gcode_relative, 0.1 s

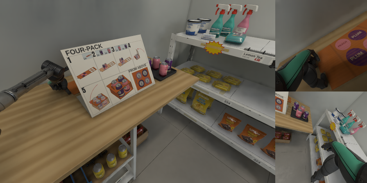R 478 -617 1075, 0 0 -100, 100 0 0, 96, tips 15 -12 123, 21 106 124, 4 106 125, -13 107 122, -28 104 102. L 753 316 846, 7 -8 -99, -76 -64 0, 29, tips 16 -16 107, 16 -78 107, 6 -44 74, -10 -40 66, -21 -39 60. Base. Camera 157 -12 1281, 78 -11 -61, -12 -99 2

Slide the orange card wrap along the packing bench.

T2 G91 G1 X0.0 Y0.0 Z0.0 A0.0 B0.0 C0.0 S22.4
T2 M100 (thumb) 0.5 -1.5 0.0
T2 M100 (index) 0.5 1.0 0.0
